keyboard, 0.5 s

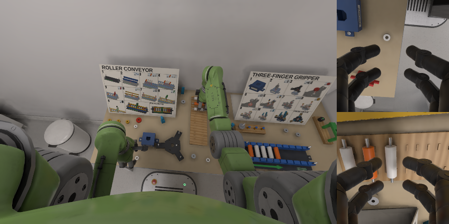R 196 741 443, 0 100 -1, -11 -1 -99, 26, tips 19 -21 147, 18 21 147, -18 22 147, -18 -22 147. L -165 656 133, 0 100 0, -2 0 -100, 33, tips 18 25 146, 18 -25 147, -18 -25 147, -18 25 147. Base. Camera 817, 0 88 47, 100 0 0

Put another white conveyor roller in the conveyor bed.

R> a2 f9 w1 x1 ring 0 2 0 L> x1
